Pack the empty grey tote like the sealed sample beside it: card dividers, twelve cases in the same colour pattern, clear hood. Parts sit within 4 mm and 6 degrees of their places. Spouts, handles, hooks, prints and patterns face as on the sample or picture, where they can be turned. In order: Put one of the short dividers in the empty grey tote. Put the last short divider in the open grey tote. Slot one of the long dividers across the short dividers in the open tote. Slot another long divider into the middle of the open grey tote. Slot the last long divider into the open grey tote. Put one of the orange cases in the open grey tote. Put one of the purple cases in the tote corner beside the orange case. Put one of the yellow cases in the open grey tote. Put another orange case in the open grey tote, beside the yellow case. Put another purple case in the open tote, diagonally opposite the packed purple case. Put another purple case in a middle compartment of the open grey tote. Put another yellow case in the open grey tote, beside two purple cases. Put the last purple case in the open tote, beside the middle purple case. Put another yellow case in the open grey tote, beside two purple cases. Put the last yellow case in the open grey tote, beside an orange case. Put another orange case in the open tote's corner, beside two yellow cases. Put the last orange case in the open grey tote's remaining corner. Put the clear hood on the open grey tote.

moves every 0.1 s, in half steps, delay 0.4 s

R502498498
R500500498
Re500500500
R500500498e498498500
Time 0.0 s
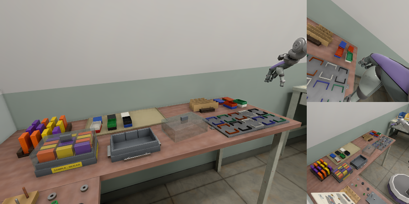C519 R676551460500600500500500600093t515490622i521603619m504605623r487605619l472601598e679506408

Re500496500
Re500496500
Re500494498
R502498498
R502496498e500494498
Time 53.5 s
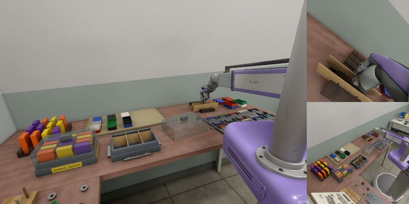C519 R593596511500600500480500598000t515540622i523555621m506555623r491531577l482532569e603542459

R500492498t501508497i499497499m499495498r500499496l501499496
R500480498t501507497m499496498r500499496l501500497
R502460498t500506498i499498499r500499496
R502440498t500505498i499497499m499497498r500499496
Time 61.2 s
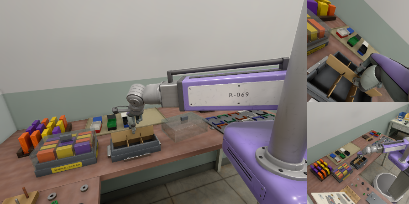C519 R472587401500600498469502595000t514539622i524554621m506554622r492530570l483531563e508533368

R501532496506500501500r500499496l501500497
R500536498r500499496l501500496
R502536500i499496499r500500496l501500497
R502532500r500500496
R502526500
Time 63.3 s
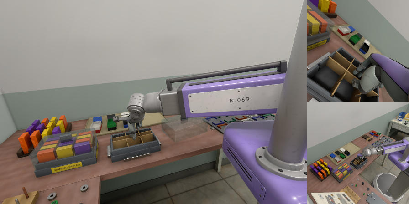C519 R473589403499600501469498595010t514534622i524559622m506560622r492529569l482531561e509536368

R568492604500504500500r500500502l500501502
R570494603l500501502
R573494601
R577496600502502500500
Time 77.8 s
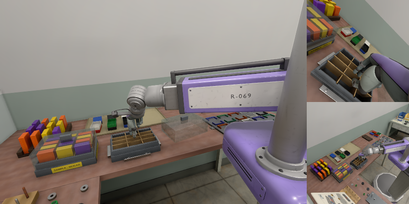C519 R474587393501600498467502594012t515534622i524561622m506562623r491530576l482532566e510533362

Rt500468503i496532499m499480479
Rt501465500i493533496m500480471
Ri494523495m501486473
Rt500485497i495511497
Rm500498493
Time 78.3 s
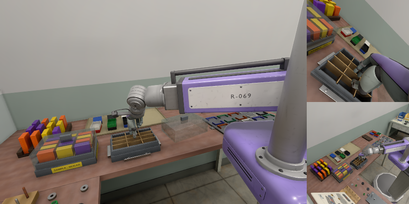C519 R474586393501600499467502594026t515523624i523575624m506555618r491531578l482532570e510533362

hold
R498496500t500500499i500499500m500500499
R484486497500498500500t500505500i500496502
R467472494500494498500t500508500i500493502
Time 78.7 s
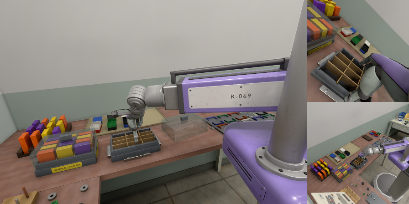C519 R474586393501600499467502594062t515492623i516603619m506537588r491531578l482532570e510533362

R445464488501482496500t500510500i500491502
R430460485503470494500t500511500i500491502
R422462483503462494500t500511500
R422466483505460495500t500511500i500495501
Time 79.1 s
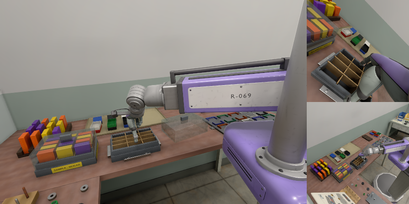C519 R472585393502600499466502594060t515494622i515600619m506536587r491531578l482532570e507531361

R424470482505458495500t500509500i500494501
R426474482505458495500t500507500i500492501
R430476485505460495500t500505500i500490501
R430480485507460495500t500504500i500489500
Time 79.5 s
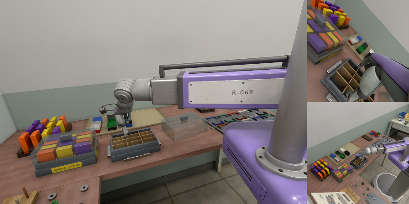C519 R458578390506600501448502586042t515507622i516591622m506536587r491531578l482532570e496526361

R432484483507460497500t500504500i500489500
R432486483507458497500t500505500i500496500
R432488483507458497500t500506500i499496500
R432490485509458498500t500496500i499500500
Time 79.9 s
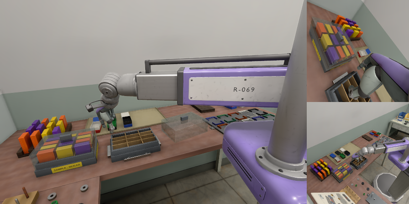C519 R444573387509599507427502569028t515515622i516581623m506536587r491531578l482532570e486522361

R434492486508460500500t500500499i500493499m500499498r500500498l501500500
R434494486508460500500t500501500i500498500m501500500r500500499l500500501
R434494484506460499500t500505500m500500501l500500501
R432496483508458500500t500505500m500500501
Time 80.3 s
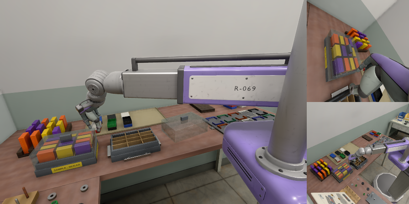C519 R430571384509599514411502546018t515521622i515573623m506536587r491531578l482532570e476521362

R432496483508458500500t500505499i500496500m500500499l501500500
R430498485508458501500t500501500i499500500m500501500l501500501
R428498484508460501500t500501500i500501500m500501500
R426500484507460503500m500500501
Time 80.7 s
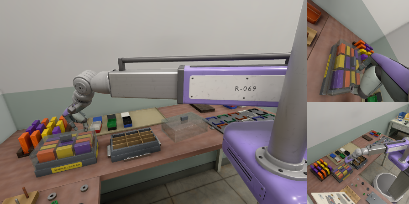C519 R417570381506597522402501521016t515522622i515570623m506536587r491531578l482532570e466520363

R424500482507460503500
R422500483507460503500
R426500484507464503500
R435500486506470503500
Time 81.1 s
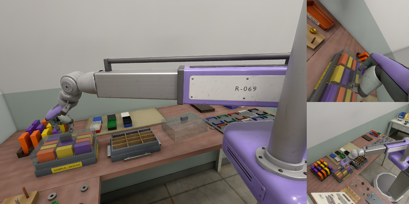C519 R403570378499596528400501494014t515525622i515570623m506537587r491531578l482532570e454521364

R461500491504480503500
hold
R500498500
hold
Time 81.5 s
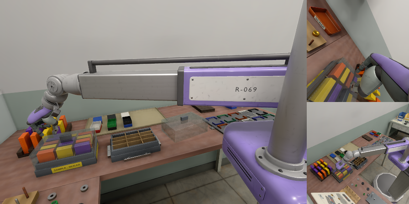C519 R386571375489594532406500467014t515525622i515570623m506536587r491531578l482532570e442522366

hold
B502503500
B507512500
B514524500
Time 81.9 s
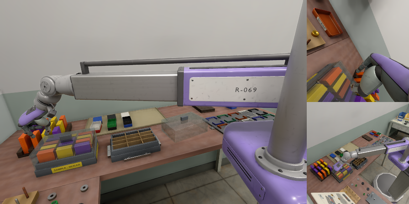C519 R384571374487594532407500463014t515525622i515571623m506536587r491531578l482532570e440522366

B521536501
B527546501
B530551501
B532554500
B531553500
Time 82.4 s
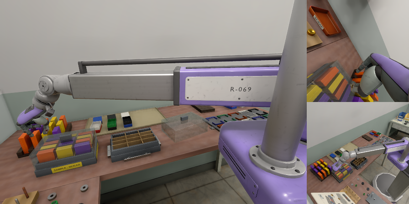C519 R375571379487594532407500463014t515525622i515571623m506536587r491531578l482532570e431522372

B528548501
B523541501
B517530500
B510518500
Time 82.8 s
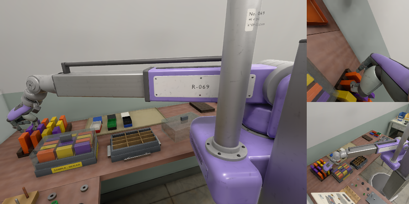C519 R355571390487594532407500463014t515525622i515571623m506536587r491531578l482532570e409522384

hold
hold
hold
hold
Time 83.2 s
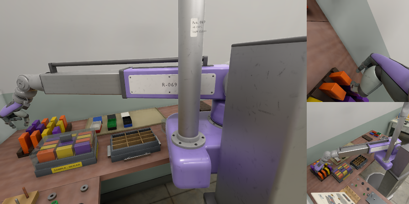C519 R340571399487594532407500463014t515525622i515571623m506536587r491531578l482532570e396522392

hold
hold
hold
R502512500
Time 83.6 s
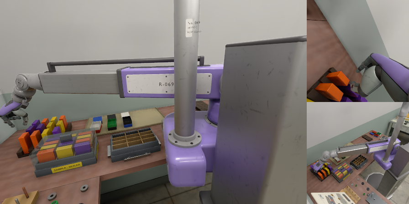C519 R340570399487594532407500463014t515525622i515571623m506536587r491531578l482532570e396522392

R502530502
R503550505
R503558505500502500500
R504558503
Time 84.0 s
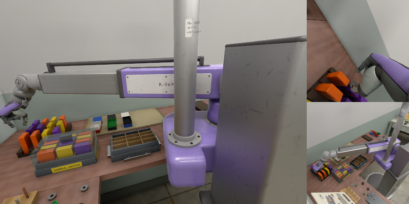C519 R339571399487594532407500463014t515525622i515571623m506536587r491531578l482532570e396522392

R502550502t500501500i500497500
R502538500t500505500i500494499
R504524501
R504512501t500504500i501496499
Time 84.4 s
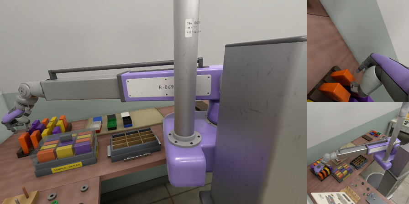C519 R340582400488594532407500464014t515525622i515571623m506536587r491531578l482532570e396532392

Rt500504500i500501500
Rt499500500i500505501
Rt500504499i500499500m500499498r500500498l500500499
Rt501509497i501492499m500498496r500499496l501499497
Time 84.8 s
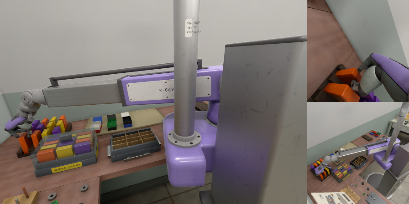C519 R340588400488594532407500464006t515529622i516565622m506536587r491531578l482532570e396537392

Rt501512496i501488498m500498496l502499496
Rm500498496r500499496l502500496
Rm500498496r500499496l502500496
R502490500t501511497i502490498m500498496r500499496l501499496
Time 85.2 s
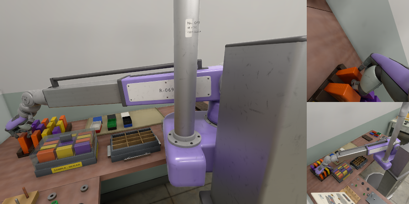C519 R340588400488594532407500464004t515532621i516566623m507535585r491531577l482532569e396537392

R502480500m500499496r500499496l501499496
R502462500m500499496r500499496l501499496
R502446500i501490498m500499496r500499496
R502426500m500499496r500499496l500500498
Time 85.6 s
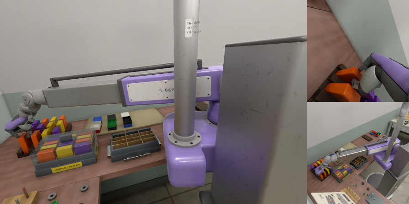C519 R340588400488594532407500464002t515533621i515565623m507533580r492530572l483531563e396537392

R502408500m500499496r500499496
R514400501500494500500
R536402501500484500500m500500497r500500497l500501499
R567420502500474500500
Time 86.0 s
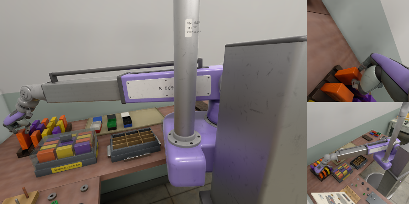C519 R340579400488594532407500464001t515533621i516566623m507532576r492528568l484530559e396529392

R597448502498466500500
R616472501498462500500m500501498r500501498
R624486501500460500500
R622488500500458500500
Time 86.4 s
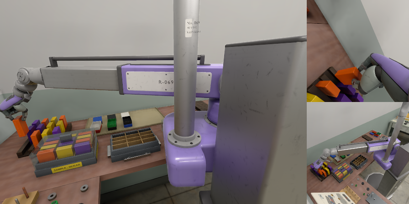C519 R346561400485594531410500455001t515533621i516566623m507532572r492528566l483531557e402513394

R620490502500458498500
R618490502498458498500
R616490501498458498500
R615492503498458498500
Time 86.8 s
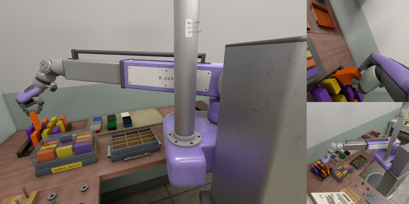C519 R367557400477594526425500434001t515533621i516566623m507533570r492529565l483531557e422510400

R611492503500458498500
R611494503500458498500
R612496501498458498500
R614502501498456498500
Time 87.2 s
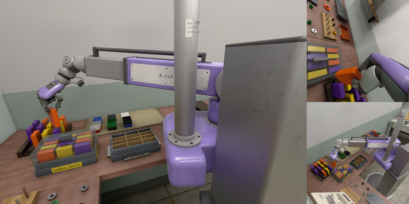C519 R389555400471594519446500416001t515533621i516566623m507533570r492529564l483531557e440509406

R613510503498456498500
R615516503500458498500
R617520504500458498500
R618524502500458498500
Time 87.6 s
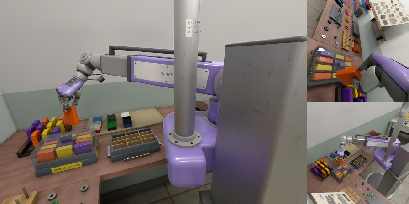C519 R410554400467594510471500404001t515533621i516566623m507533570r492529564l483531557e454508411

R616530501498458498500
R612540501498460498500
R603550503500464498500
R583556501500468498500
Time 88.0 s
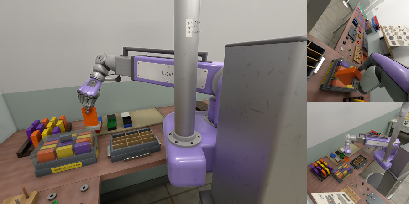C519 R431557400465594501498500400001t515533621i516566623m507533570r492529564l483531557e468511414

R561560501501474496500
R536548501501482496500
R516526501500492498500
hold
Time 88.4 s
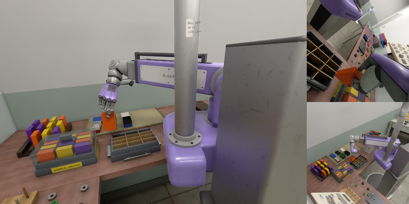C519 R450566400465593492521500402001t515533621i516566623m507533570r492529564l483531557e479519416

R502500500
hold
R504500499
R504510499
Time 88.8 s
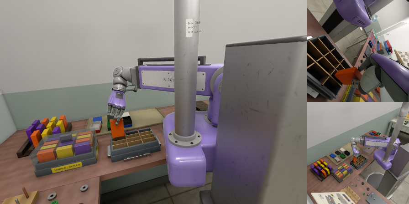C519 R455572400467594490529500404001t515533621i516566623m507533570r492529564l483531557e481524416

R506520499498502500500
R504526501
R504526501
R502532500
R502538500
R502540500
